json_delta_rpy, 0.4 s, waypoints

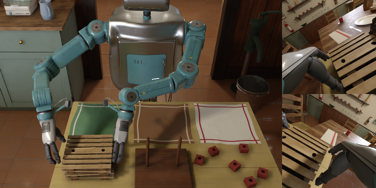R 636 -349 883, 1 25 -97, 100 -3 0, 93, tips 15 -8 124, 21 99 126, 4 101 125. L 630 -128 882, 2 -24 -97, -100 -8 0, 93, tips 15 8 124, 21 -99 126, 4 -101 125. Base. Camera 1398 -28 1779, -78 0 -62, 0 100 0

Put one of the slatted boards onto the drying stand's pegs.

{"right": {"position": {"x": -0.5, "y": 2.9, "z": -3.5}, "rotation": {"roll": 0.0, "pitch": 0.0, "yaw": -0.1}, "thumb": {"thumb_x": -0.1, "thumb_y": 0.9, "thumb_z": 0.5}, "index": {"index_x": 0.2, "index_y": 3.3, "index_z": -0.9}, "middle": {"middle_x": 0.0, "middle_y": -0.2, "middle_z": 0.0}}, "left": {"position": {"x": 0.4, "y": -3.8, "z": -3.9}, "thumb": {"thumb_x": 0.1, "thumb_y": -0.9, "thumb_z": 0.5}, "index": {"index_x": 0.2, "index_y": -2.4, "index_z": -0.8}, "middle": {"middle_x": 0.0, "middle_y": 0.2, "middle_z": 0.0}}}
